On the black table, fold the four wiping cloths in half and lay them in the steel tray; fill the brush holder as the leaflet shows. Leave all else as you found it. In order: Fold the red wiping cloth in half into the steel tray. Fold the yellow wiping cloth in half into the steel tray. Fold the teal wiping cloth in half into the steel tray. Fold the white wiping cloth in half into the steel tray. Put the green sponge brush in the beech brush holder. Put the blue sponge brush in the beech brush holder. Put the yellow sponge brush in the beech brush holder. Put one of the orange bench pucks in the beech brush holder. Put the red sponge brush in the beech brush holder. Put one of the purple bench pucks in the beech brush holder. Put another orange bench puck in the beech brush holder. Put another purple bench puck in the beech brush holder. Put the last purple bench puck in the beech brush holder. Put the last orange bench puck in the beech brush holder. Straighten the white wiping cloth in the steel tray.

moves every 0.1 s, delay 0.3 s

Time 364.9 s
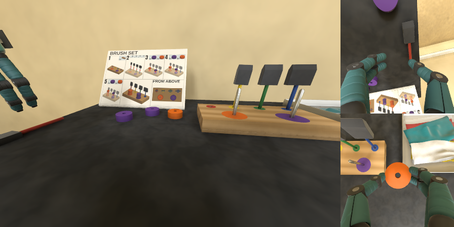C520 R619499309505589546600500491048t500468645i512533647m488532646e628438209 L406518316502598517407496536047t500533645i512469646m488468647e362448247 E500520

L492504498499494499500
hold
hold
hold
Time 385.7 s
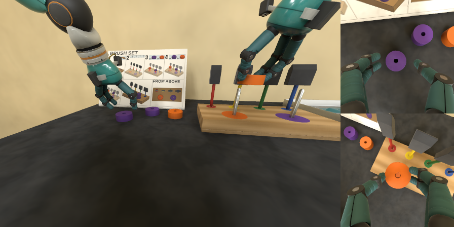C520 R548505328486589543595500532048t500468645i512533647m488532646e622455268 L456528346513589544596500472072t500545645i512456647m488456647e396436287 E500520

R497503502 L500508500
L499504500
R499501500
L500500500
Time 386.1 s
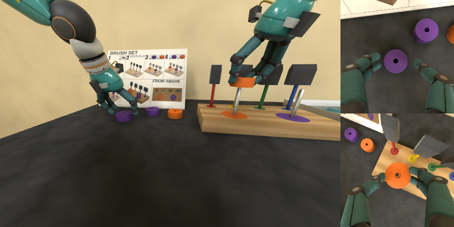C520 R545507331486589543595500532048t500468645i512533647m488532646e620456273 L456533346513589543596500471072t500545645i512456647m488456647e397438289 E500520

hold
hold
R501500500
R501501500
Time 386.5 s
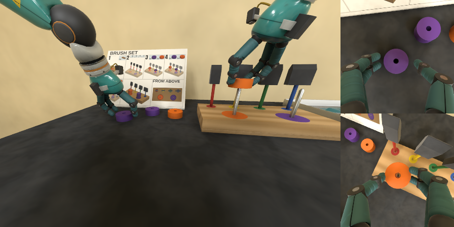C520 R544508331486589543595500532048t500468645i512533647m488532646e619457273 L456534346513589544596500471072t500545645i512456647m488456647e397439289 E500520

R501502499
R501503499
R500503500t500516496m500485496
R500503500
R500504500
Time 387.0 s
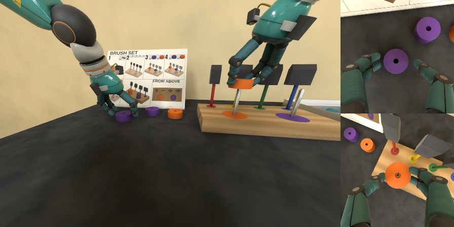C520 R544508331486589543595500532048t500468645i512533647m488532646e620457273 L456534346513589544596500471072t500545645i512456647m488456647e397439289 E500520

R500505500
R500506500
R500506500
R500505500
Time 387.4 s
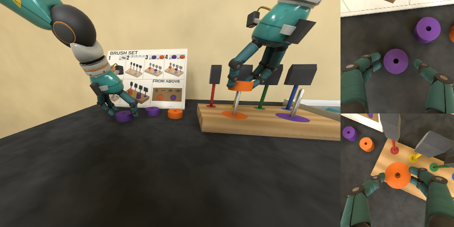C520 R544510331486589543595500532048t500467645i512532647m488532646e620458273 L456534346513589544596500471072t500545645i512456647m488456647e397439289 E500520

R500505500
R500505500
R500506500
R500506500
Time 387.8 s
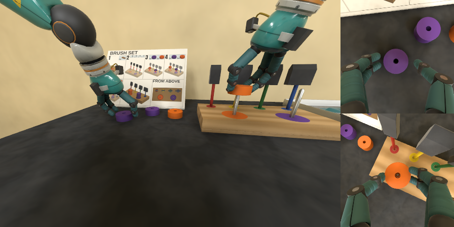C520 R544512331486589543595500532048t500467645i512532647m488532646e620459273 L456534346513589544596500471072t500545645i512456647m488456647e397439289 E500520

R500505500
R500505500
R500506500
R500506500
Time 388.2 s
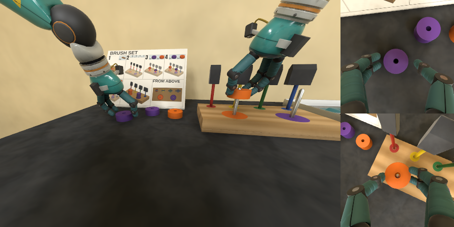C520 R544515331486589543595500532048t500467645i512532647m488532646e620460273 L456534346513589544596500471072t500545645i512456647m488456647e397439289 E500520

R500505500
R499505500
R499506500
R500506500
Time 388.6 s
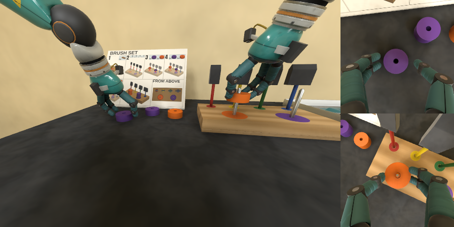C520 R544517331486589543595500532048t500467645i512532647m488532646e620461273 L456534346513589544596500471072t500545645i512456647m488456647e397439289 E500520

R500505500
R500505500
R500505500
R501506500
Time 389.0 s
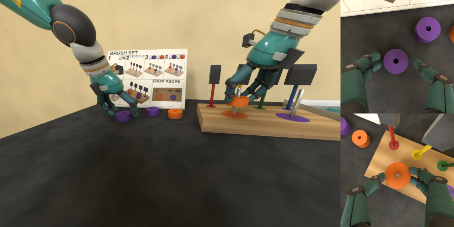C520 R544520331486589543595500532048t500467645i512532647m488532646e620462274 L456534346513589544596500471072t500545645i512456647m488456647e397439289 E500520

R501506500
R500505500
R499505500
R500506500
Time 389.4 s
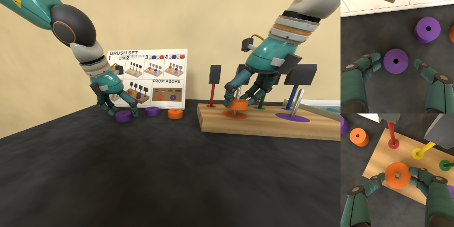C520 R544522331486589543595500532048t500467645i512532647m488532646e620464274 L456534346513589544596500471072t500545645i512456647m488456647e397439289 E500520

R500506500
R500505500e500499500
R500505500
R500504500
